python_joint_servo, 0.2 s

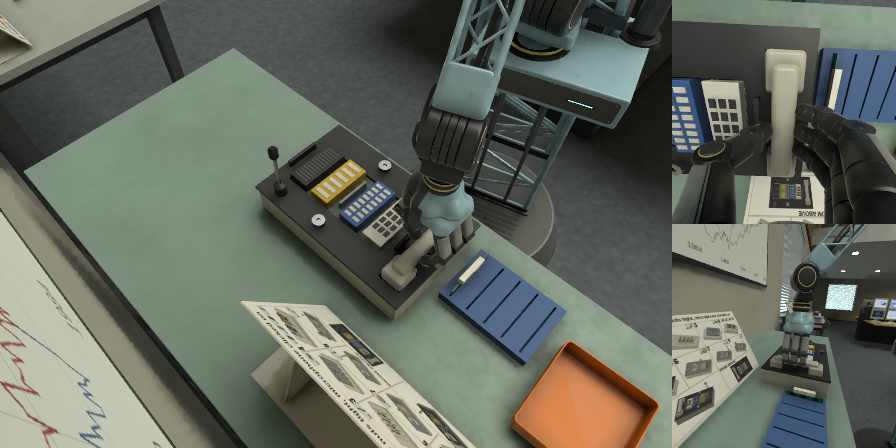R joints 10 26 11 116 -7 39 -69, 631 -6 121, 0 1 -100, 27 96 0, 27, tips 0 -27 175, 30 23 178, 0 23 178, -30 23 178. Torso joints 480. Base. Camera 1115 100 899, -46 -30 -84, -50 87 -3
arm.servo_j([0.172, 0.447, 0.191, 2.033, -0.123, 0.673, -1.196])
arm.gripper.move(0.027)
arm.move_thumb(0.000, -0.027, 0.175)
arm.move_index(0.030, 0.023, 0.178)
arm.move_middle(0.000, 0.023, 0.178)
arm.move_ring(-0.030, 0.023, 0.178)
torso.move(0.480)
base.move(0.000, 0.000, 0.000)

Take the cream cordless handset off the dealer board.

arm.servo_j([0.175, 0.433, 0.194, 2.030, -0.119, 0.691, -1.199])
arm.gripper.move(0.012)
arm.move_thumb(0.000, -0.009, 0.169)
arm.move_index(0.030, 0.013, 0.175)
arm.move_middle(0.000, 0.013, 0.175)
arm.move_ring(-0.030, 0.013, 0.175)
